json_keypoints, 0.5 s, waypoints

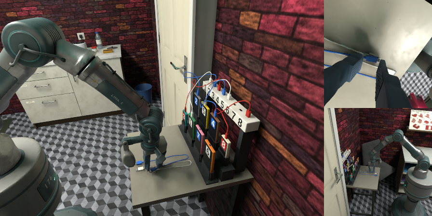R 584 -79 769, -11 14 -98, -99 -10 10, 32. Base. Camera 559 -602 1360, 15 84 -52, 97 -22 -6
{"arm": {"points": [597.6, -96.3, 886.6, 610.0, -76.4, 766.1, 558.9, -81.8, 771.0]}, "base": [0.0, 0.0, 0.000]}

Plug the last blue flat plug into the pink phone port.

{"arm": {"points": [606.1, -97.5, 894.3, 617.7, -94.1, 772.2, 579.4, -60.6, 780.4]}, "base": [0.0, 0.1, 0.000]}
